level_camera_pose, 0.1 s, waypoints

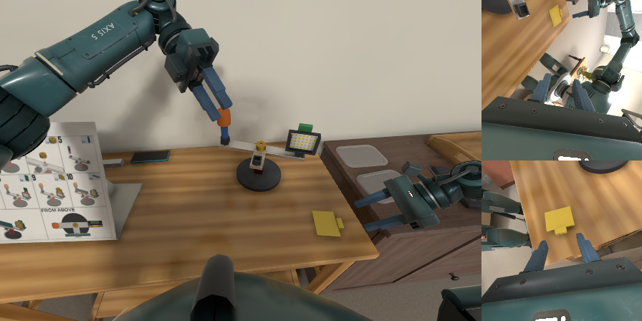R 319 432 259, -70 72 6, 9 0 100, 56. L -41 172 330, 52 67 -53, 48 -74 -46, 42. Base. Head -6 43. Camera 489, 0 68 73, 100 0 0
R580608315430572506509500600056 L490543332552567447548426454042 B500500500 E500500

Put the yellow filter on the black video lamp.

R580609315430572506508500600056 L490543332552567448548426453042 B500501500 E501500
